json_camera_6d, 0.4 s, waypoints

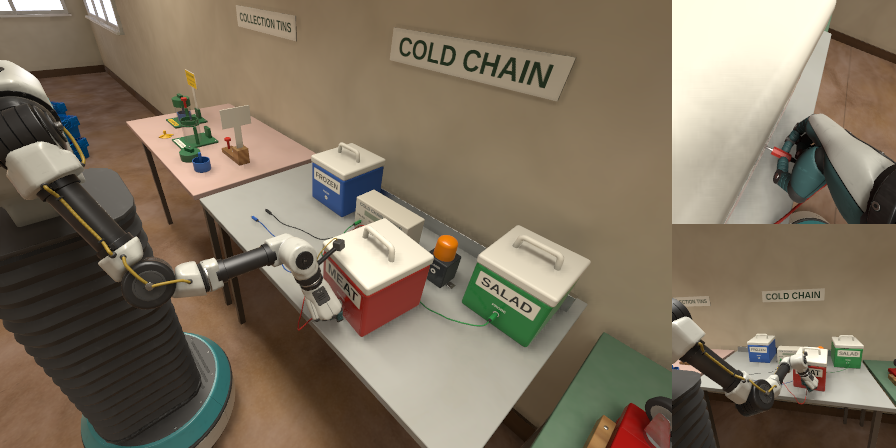R -14 233 914, 3 45 89, 53 75 -40, 0, tips 18 35 106, 19 56 108, 6 45 63, -10 43 56, -22 41 51. Base. Camera 771, 4 -80 -60
{"arm": {"position": [-0.014, 0.233, 0.914], "rotation": [0.845, -0.487, 0.222, 0.535, 0.746, -0.396], "gripper": 0.000, "thumb": [0.018, 0.035, 0.106], "index": [0.019, 0.056, 0.108], "middle": [0.006, 0.045, 0.063], "ring": [-0.010, 0.043, 0.056], "little": [-0.022, 0.041, 0.051]}, "base": [0.000, 0.000, 0.000]}

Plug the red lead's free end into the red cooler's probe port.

{"arm": {"position": [-0.011, 0.231, 0.916], "rotation": [0.844, -0.488, 0.221, 0.535, 0.746, -0.396], "gripper": 0.000, "thumb": [0.020, 0.053, 0.096], "index": [0.023, 0.038, 0.095], "middle": [0.006, 0.044, 0.063], "ring": [-0.010, 0.043, 0.055], "little": [-0.022, 0.041, 0.051]}, "base": [0.000, 0.000, 0.000]}
